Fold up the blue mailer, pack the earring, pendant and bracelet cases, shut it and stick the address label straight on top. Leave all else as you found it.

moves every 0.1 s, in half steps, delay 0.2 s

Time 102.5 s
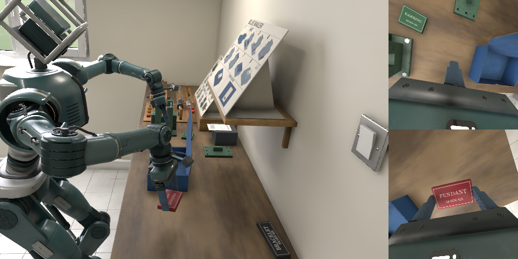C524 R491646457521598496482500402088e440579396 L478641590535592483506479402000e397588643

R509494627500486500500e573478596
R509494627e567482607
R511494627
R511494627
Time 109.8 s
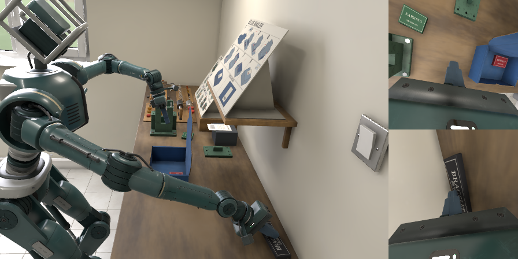C524 R575666445581558513443582491000e462607427 L478641590536592482506479402000e397588643

R475512502499500506500
R465514503499500508500
R455514503499500510500e487472464
R445514502499500510500e481474455
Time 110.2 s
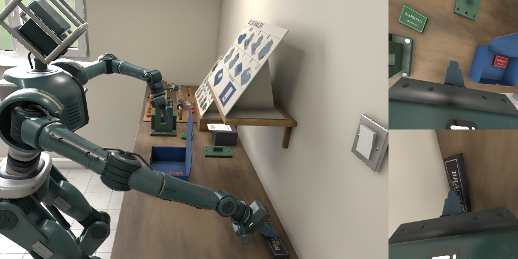C524 R574666445580558513442581491000e461605424 L478641590535592482506479402000e397588643

R439514503499500510500e475482452
R433514504498500512500
R430512506498500512500
R428512505498500512500
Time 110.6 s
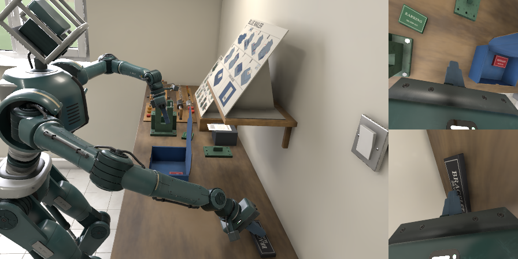C524 R564666446578562512439579490000e457600415 L478641590535592482506479402000e397588643

R428512505500500512500
R428512505500500512500
R429512503498502512500
R433512504498502512500
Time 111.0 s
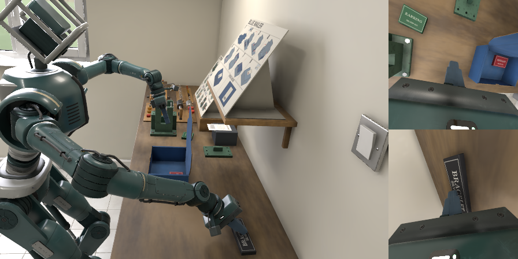C524 R550666447573567512434574489000e450598406 L478641590535592482506479402000e397588643

R439510503499500510500
R447510504499500510500
R461510502e488490488
R472510500501500506500
